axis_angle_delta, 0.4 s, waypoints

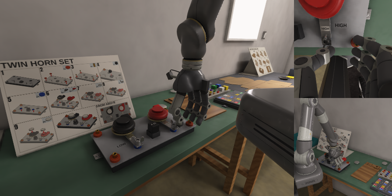R 342 191 72, 1 -1 -100, 47 -88 2, 39, tips 0 -31 175, 30 31 178, 0 31 178, -30 30 178. Camera -111 383 327, 93 -10 -36, -11 -99 0

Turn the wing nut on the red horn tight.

position: -0.2 4.1 -0.2; rotation: -0.10 0.02 0.99 3.5; gripper: 4.0; thumb: 0.0 -0.2 0.1; middle: 0.0 0.1 0.0; ring: 0.0 0.1 0.0
